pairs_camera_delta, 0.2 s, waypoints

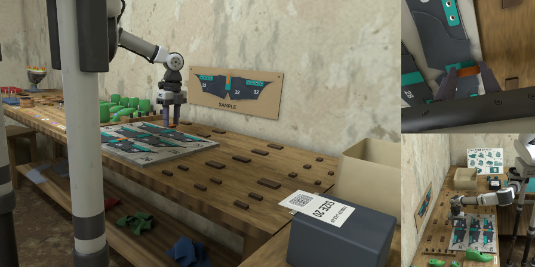R -110 -40 1092, -6 97 25, 66 -15 73, 39. Base. Camera 280, 6 -97 -24

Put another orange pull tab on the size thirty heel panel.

position x=+0 y=+9 z=+1 rotation rx=+0.0 ry=+0.5 rz=+0.1 grip=-10 | base forward=+0 left=+0 turn_left=+0.0
